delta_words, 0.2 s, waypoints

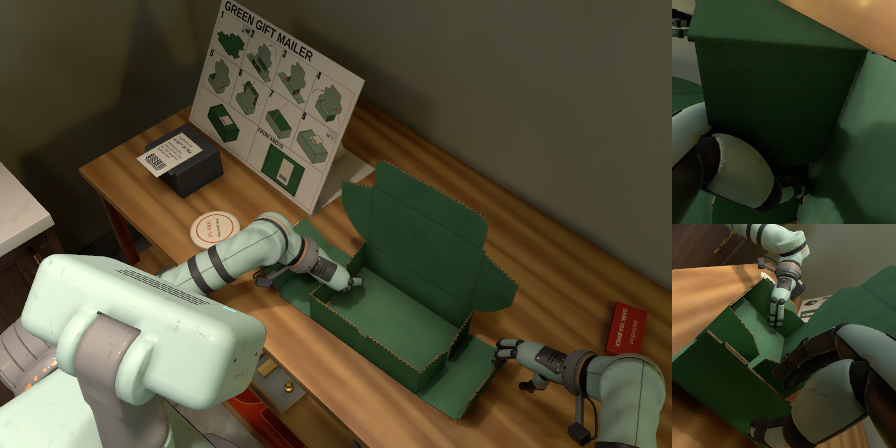R 258 939 496, -21 95 21, -68 -30 67, 36, tips 12 15 105, 18 64 105, 3 63 105. L 12 1029 733, 39 81 45, -79 4 61, 0, tips 10 -30 104, 17 -39 105, 2 -40 103. Base. Camera 1865, -1 76 65, 100 1 0

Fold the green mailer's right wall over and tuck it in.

R left 17 down 7 away 16 tipnear 5 tipright 5 open 1t500500500i501500500m500501500 L down 9 tipaway 0t506470486i499518491m502507496 B500500500
